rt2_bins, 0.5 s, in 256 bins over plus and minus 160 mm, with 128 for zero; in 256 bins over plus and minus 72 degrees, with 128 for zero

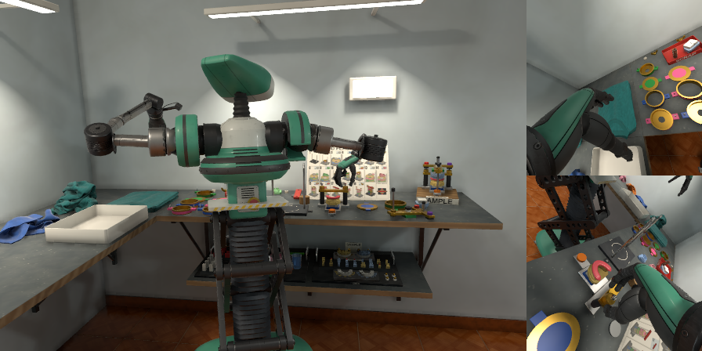R 314 -506 118, 1 0 -100, 0 100 0, 34, tips 15 23 124, 24 71 125, 6 71 125, -10 40 66, -21 39 60. L 398 332 336, 0 1 -100, -100 -1 0, 96, tips 15 12 123, 21 -106 124, 4 -106 125, -13 -107 122, -28 -104 102. Base. Camera -1461 141 523, 97 -14 -19, -15 -99 -3

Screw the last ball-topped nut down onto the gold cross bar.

0 129 130 120 127 128 218 166 128 128 128 128 128 128 128 128 128 128 128 128 128 128 128 128 128 128 128 128 128 0 128 128 128 128 128 128 128 128 128 128 128 128 128 128 128 128 128 128
